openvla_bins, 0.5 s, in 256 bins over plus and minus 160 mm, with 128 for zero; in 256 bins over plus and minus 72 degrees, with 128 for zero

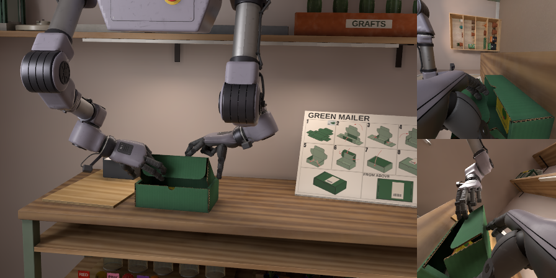R -15 82 1645, -41 85 34, -87 -48 14, 96, tips 15 -10 124, 26 107 124, 5 104 125, -11 40 66, -27 37 60. L -183 106 1626, 42 53 73, -87 2 49, 89, tips 14 7 124, 25 -97 126, 5 -97 125, -11 -40 65, -27 -38 59. Base. Camera 495, 2 -98 -18

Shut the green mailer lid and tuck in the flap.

127 141 121 126 129 121 255 128 128 128 128 125 129 128 128 128 128 128 128 128 128 128 127 137 129 131 131 131 236 128 128 128 128 128 128 128 127 128 128 128 128 128 128 128 128 128 128
